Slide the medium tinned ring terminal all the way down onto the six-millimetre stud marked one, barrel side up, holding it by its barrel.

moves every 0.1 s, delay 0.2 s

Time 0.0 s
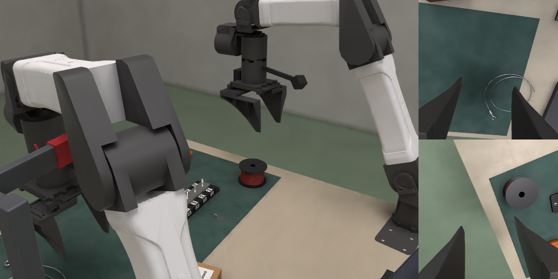C527 R533611480500600498435499424075 L453613381502600500435501424075

hold
R494500495501503501500
R483499487503509503491
R473501474504511504500
R465505458504511504491
R460513444503509501500
R459522436502507499491
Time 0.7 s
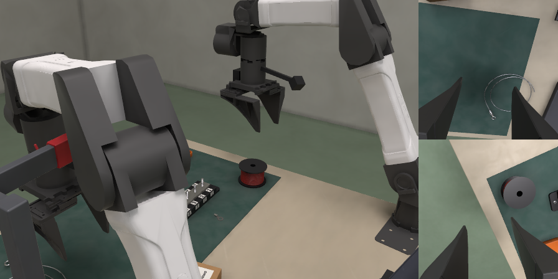C527 R531612479500600499432499426066 L453613381502600500435501424075

R456522434502507500500
R452520436502508502491
R451521437502507502500
R452526437502506501493
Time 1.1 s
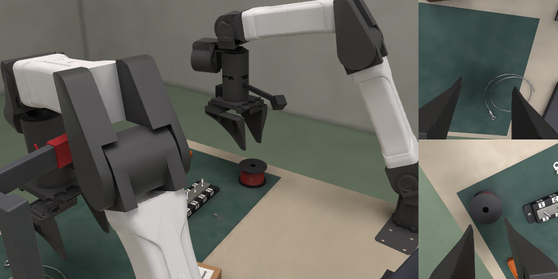C527 R520616461500600499431499428048 L453613381502600500435501424075

R454526441502504501500
R457523448
R466519461502503502500
R476515476502503501500
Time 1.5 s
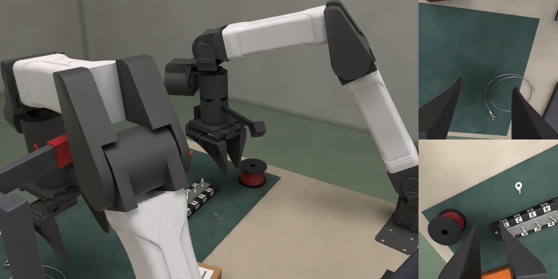C527 R508621442500600499430500428032 L453613381502600500435501424075

R485512488
R491509496502503500497
hold
hold
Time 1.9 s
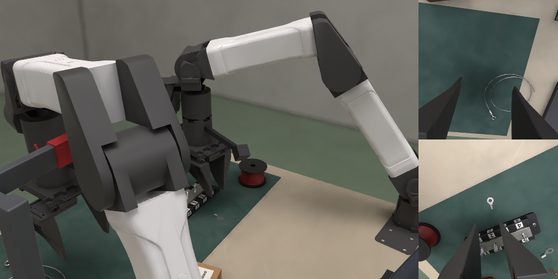C527 R501625431499600500430499428032 L453613381502600500435501424075

hold
hold
R488506499503498507500
R484509497504496513494
R490518494504494512500
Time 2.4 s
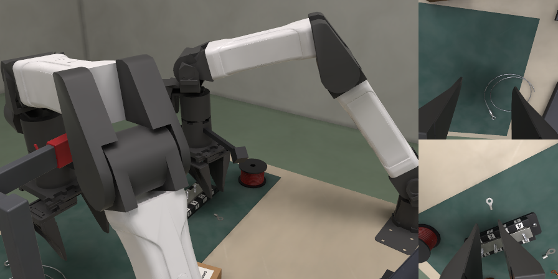C527 R501626431499600500429500429029 L453613381502600500435501424075

R500525492503494508497
R501524493503495505500
R500523496502496502500
R498517499
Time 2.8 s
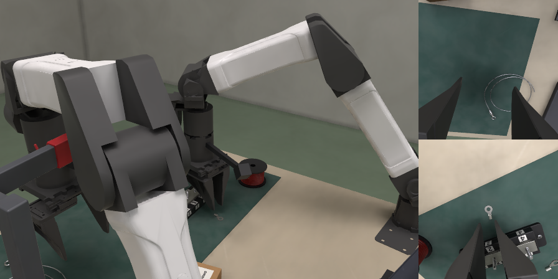C527 R501633429497600502431499427020 L453613381502600500435501424075

R497511501502498501500
hold
hold
R498498500501499502500
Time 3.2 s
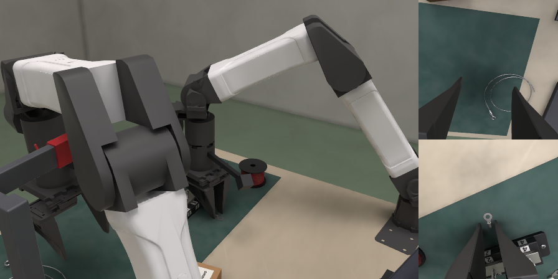C527 R501637429495600502432498427020 L453613381502600500435501424075

R495490500501499504500
R494488500501499505500
R492489500501499506500
hold
R493491500501499505496
R496500501501499502500
R499509502500499499500
R500511502500499498500
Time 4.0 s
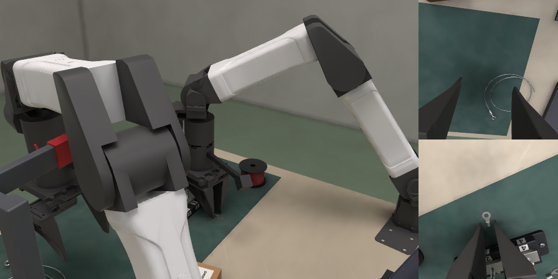C527 R500637429494600502432498427016 L453613381502600500435501424075

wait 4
R499504501500501499500
R499500501500503500497
R498499501
hold
R499499501500502500497
hold
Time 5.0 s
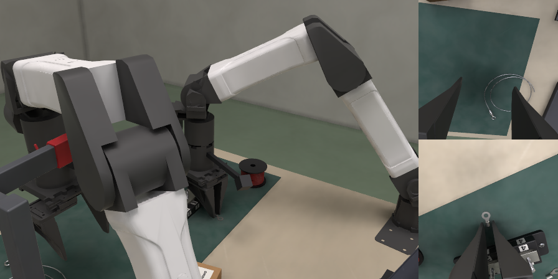C527 R500637429494600502432498427013 L453613381502600500435501424075

R499499501500502501497
hold
hold
hold
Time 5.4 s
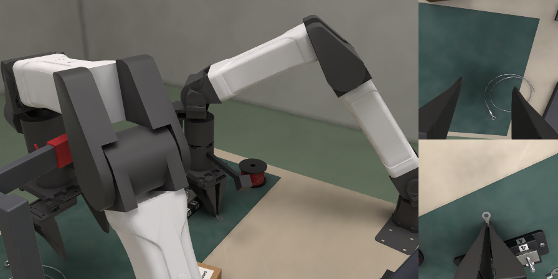C527 R500637429494600502431498427005 L453613381502600500435501424075

hold
R504485503499503498497
R508470505499506497500
R505456512498514498500
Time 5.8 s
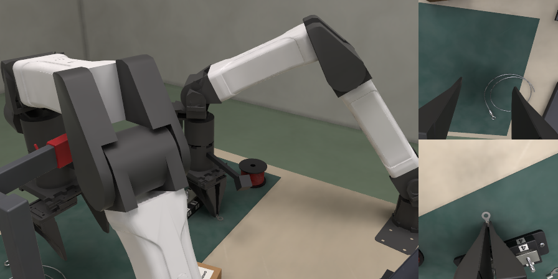C527 R500637429494600502431498428004 L453613381502600500435501424075

R496447520497523500506
R489454530497529501500
R485466539497533500500
R482479546497535500500
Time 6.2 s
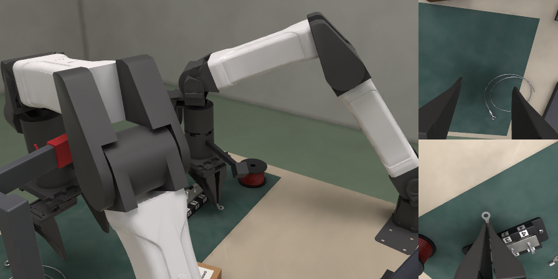C527 R500630432496600502425498434004 L453613381502600500435501424075

R481493548496535499500
R483506544496531499500
R487513536496527499500
R496516522496520498500
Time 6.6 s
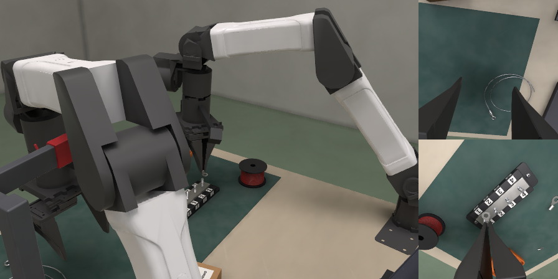C527 R493620447490599503409492459004 L453613381502600500435501424075

R502516509496513497500
R503514501
R503514497497505497500
hold
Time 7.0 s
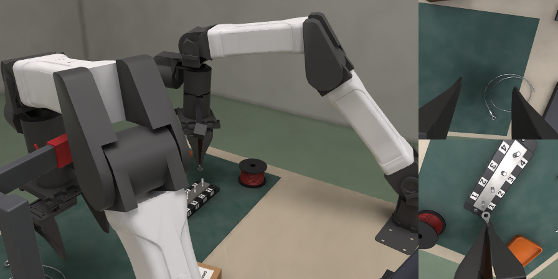C527 R492622454491600503403492477004 L453613381502600500435501424075

R500509498
hold
R499507499
R496502498501501502500
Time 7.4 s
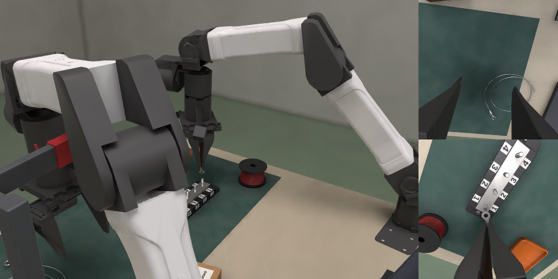C527 R493624454493600503402494479004 L453613381502600500435501424075

R494498497503500505500
R495499496504500505500
R498500496504500504500
R497495496
R496491497503500505500
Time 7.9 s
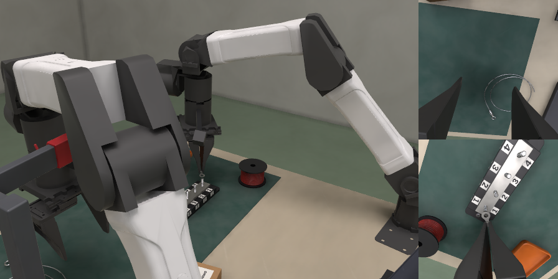C527 R493626453494600503402495479004 L453613381502600500435501424075

hold
hold
hold
R497493500502498503500
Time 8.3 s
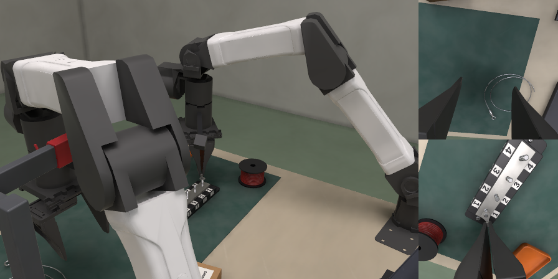C527 R493627452493600504403494478004 L453613381502600500435501424075

R497495501502495503500
R499503500501495501500
R500510500501495499500
R501512499500497498500
hold
R501511499500498498500
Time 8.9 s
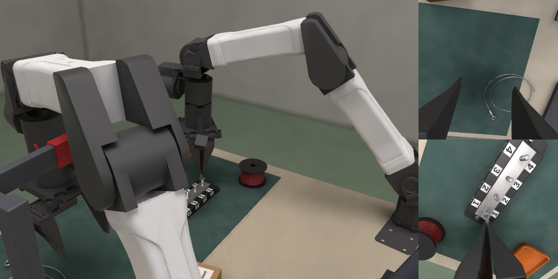C527 R493627453492600504403493476004 L453613381502600500435501424075

hold
R500510499501499499500
R496505501503501502500
R493501503506502505500
R493502501507503505500
R495503499508502505500
R496500499507502504500
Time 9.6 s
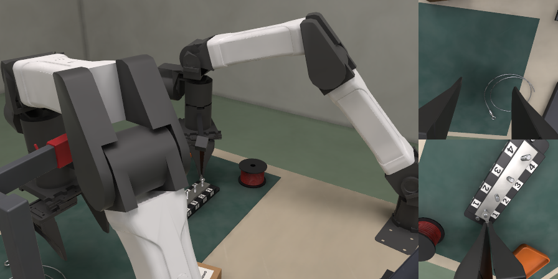C527 R493628453493600504403494476004 L453613381502600500435501424075

R497496499506501504500
hold
hold
R498496499502500503511
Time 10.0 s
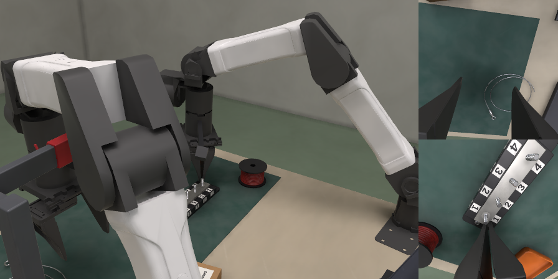C527 R493631453492599508403494476004 L453613381502600500435501424075

hold
hold
hold
R502495499502500501500
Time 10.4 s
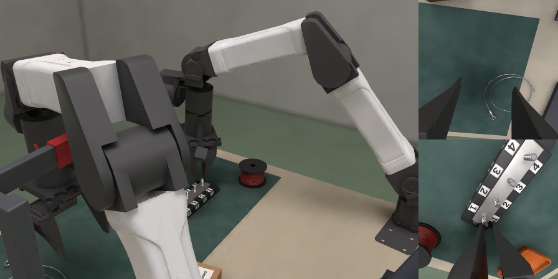C527 R493631453491599510403493476015 L453613381502600500435501424075

R511485499500499497500
R519475501499498493500
R519467506498498491500
R512461513499498492510
R501462518500499496500
R497473522500500497520
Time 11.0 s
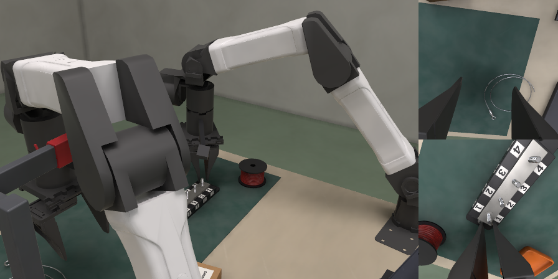C527 R495628453494599509403496476015 L453613381502600500435501424075

R500489520500501495500
R503498515500500495500
R505502509
hold
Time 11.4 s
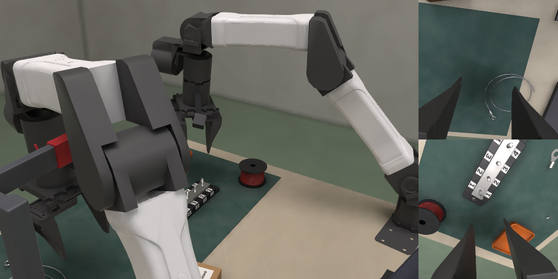C527 R491615458489599511403492476045 L453613381502600500435501424075

hold
hold
hold
hold
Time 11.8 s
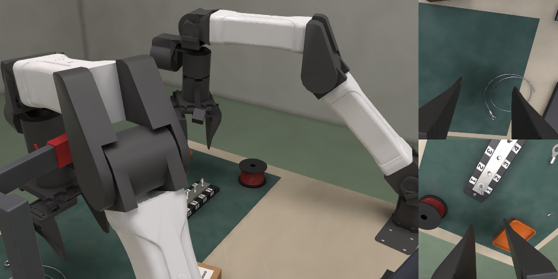C527 R492614459491599510403494476045 L453613381502600500435501424075

hold
hold
hold
hold
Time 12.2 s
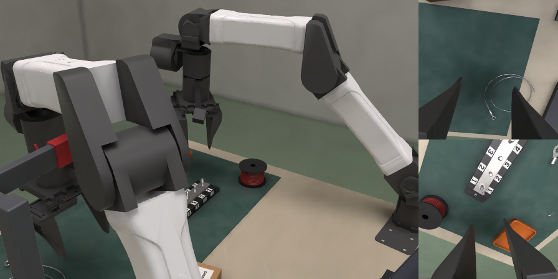C527 R492614459492599510403494476045 L453613381502600500435501424075

hold
hold
hold
hold
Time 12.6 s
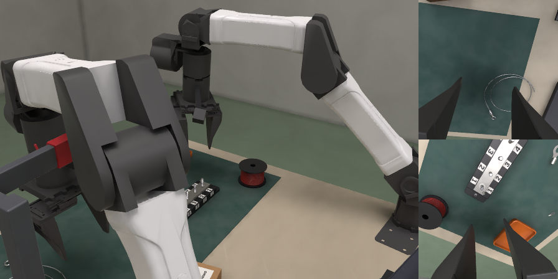C527 R492614459492599510403494476045 L453613381502600500435501424075

done
